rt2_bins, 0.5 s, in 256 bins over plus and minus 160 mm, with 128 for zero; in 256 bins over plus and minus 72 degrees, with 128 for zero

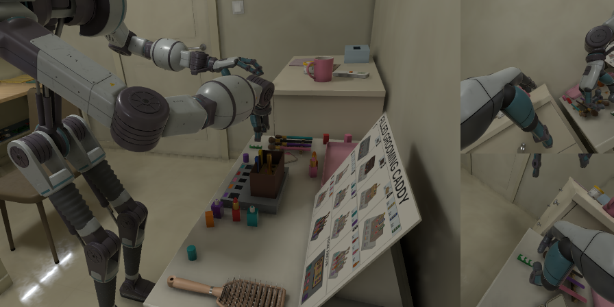R 592 297 41, 0 0 -100, -4 100 0, 13, tips 24 35 133, 26 82 135, 9 55 93. L 491 498 206, 67 -6 -74, -74 7 -67, 119, tips 22 14 152, 30 -130 154, 6 -130 154. Base. Camera 864 -794 528, -31 84 -44, 95 31 -7

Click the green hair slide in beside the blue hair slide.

0 128 128 99 128 128 128 227 128 128 128 128 128 128 128 128 128 128 128 128 128 128 128 0 128 128 128 128 128 128 128 128 128 128 128 128
